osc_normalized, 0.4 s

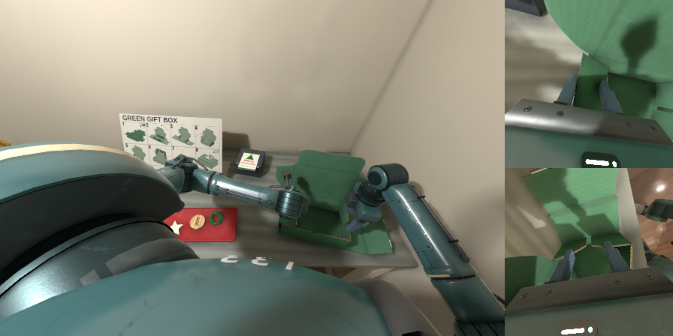R 503 -55 858, 0 1 -100, -94 -35 -1, 57. L 447 144 848, 56 18 -81, 35 -94 4, 41. Base. Head 36 45. Camera 92 47 1366, 57 41 -71, 59 -81 0

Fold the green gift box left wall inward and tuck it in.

[0.000, 0.000, 0.000, 0.000, 0.000, 0.000, -0.04, -0.006, 0.013, -0.053, 0.005, 0.002, -0.007, 1.00, 0.000, 0.000, 0.000, 0.000, 0.000]
